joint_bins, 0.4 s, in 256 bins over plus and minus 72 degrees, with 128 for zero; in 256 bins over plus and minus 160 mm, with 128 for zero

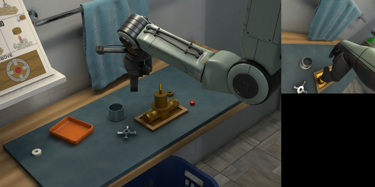R joints 10 -2 102 -30 -77 55, 514 -168 139, 1 0 -100, 43 -90 0, 25, tips 22 25 129, 22 88 131, 8 52 89, -13 48 79. Torso joints 786. Camera -98 792 814, 45 -72 -53, -87 -50 -6

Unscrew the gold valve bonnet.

126 132 126 116 98 167 64 128 127 128 127 129 128 128 128 128 128 128 128 128
